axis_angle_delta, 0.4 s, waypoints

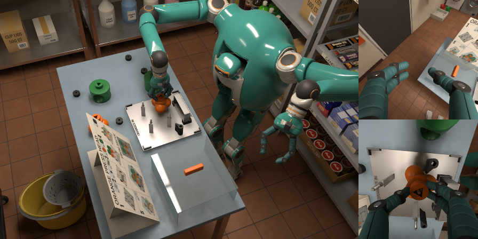R 444 -105 114, -1 0 -100, -99 11 1, 29, tips 0 -23 145, 12 23 146, -12 23 146. L 425 503 379, 64 20 -74, 31 -95 1, 39, tips 0 29 146, 12 -27 147, -12 -27 147. Base. Camera 1070 797 1376, -39 -47 -79, -80 60 3

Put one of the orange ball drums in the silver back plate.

right position: -0.1 0.1 -1.3; gripper: 1.4; thumb: 0.0 2.1 -0.9; index: 0.0 -1.6 -0.5; middle: 0.0 -1.8 -0.6
left position: 0.0 0.0 0.0; gripper: 4.0; thumb: 0.0 0.0 0.0; index: 0.0 0.0 0.0; middle: 0.0 0.0 0.0
base: 0.0 0.0 0.0
